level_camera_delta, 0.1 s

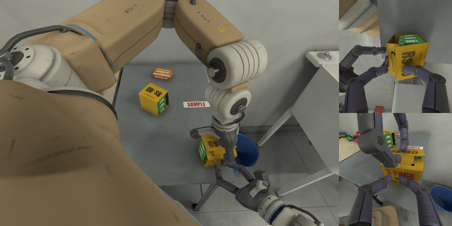R 161 509 193, -46 41 79, 88 15 44, 13, tips 0 -16 146, 0 14 147. L 163 469 227, 21 98 -2, -14 5 99, 29, tips 0 23 130, 0 -23 131. Base. Head 53 51. Camera 1376, 0 78 62, 100 0 0

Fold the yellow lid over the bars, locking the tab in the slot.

R500499502500500500501t500500500i500501500 L500502500500500500501t500500500i500500500 B500500500
